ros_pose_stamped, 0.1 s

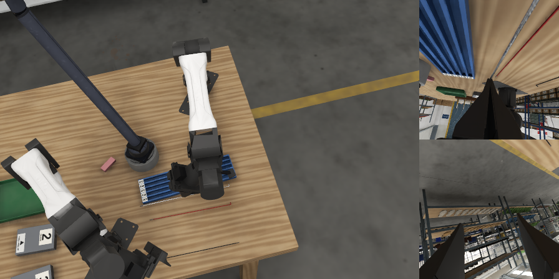R 255 -330 159, 74 3 -68, 11 98 16, 75. L 194 -82 55, -53 -39 -75, 58 -81 2, 0. Camera 502 -430 1097, -26 44 -86, 92 40 -7
right_pose: {position: {x: 0.2549, y: -0.3301, z: 0.1595}, orientation: {x: 0.081, y: 0.912, z: 0.053, w: 0.399}}
right_gripper: {position: 0.0750}
left_pose: {position: {x: 0.1941, y: -0.0816, z: 0.0553}, orientation: {x: 0.892, y: 0.285, z: -0.332, w: 0.115}}
left_gripper: {position: 0.0005}

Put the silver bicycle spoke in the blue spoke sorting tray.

right_pose: {position: {x: 0.2548, y: -0.3301, z: 0.1595}, orientation: {x: 0.081, y: 0.912, z: 0.053, w: 0.399}}
left_pose: {position: {x: 0.1854, y: -0.0480, z: 0.0513}, orientation: {x: 0.889, y: 0.296, z: -0.332, w: 0.115}}
left_gripper: {position: 0.0000}
